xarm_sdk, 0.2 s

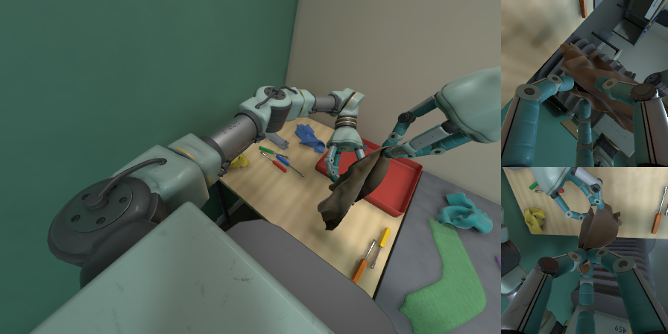R 433 -13 370, 3 37 -93, -66 -69 -30, 2, tips 0 -6 148, 7 7 148, -7 8 147. L 473 29 192, -76 -41 -50, 18 -88 43, 32, tips 0 24 146, 21 -12 147, -21 -12 147. Base. Camera 86 49 591, 49 41 -77, 64 -77 0
right.set_servo_cartesian([433.5, -12.6, 370.0, -162.1, 13.0, -39.3])
right.set_gripper_position(10)
right.move_thumb(0.0, -6.1, 148.1)
right.move_index(7.1, 7.0, 148.0)
right.move_middle(-6.9, 7.9, 146.9)
left.set_servo_cartesian([472.7, 29.2, 192.0, 139.3, 48.4, -21.0])
left.set_gripper_position(192)
left.move_thumb(0.0, 23.9, 146.3)
left.move_index(20.9, -12.2, 146.7)
left.move_middle(-20.9, -12.0, 146.9)
base.move(0.0, 0.0, 0.0)

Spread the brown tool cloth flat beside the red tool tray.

right.set_servo_cartesian([433.4, -12.7, 370.1, -162.2, 13.0, -39.3])
right.set_gripper_position(0)
right.move_thumb(0.0, 8.1, 140.3)
right.move_index(-7.7, -4.9, 138.2)
right.move_middle(5.6, -3.2, 138.1)
left.set_servo_cartesian([472.6, 29.2, 192.0, 139.4, 48.4, -21.0])
left.set_gripper_position(194)
left.move_thumb(0.0, 24.5, 146.3)
left.move_index(20.9, -12.1, 146.7)
left.move_middle(-20.7, -12.1, 146.9)
base.move(0.1, 0.1, 0.0)
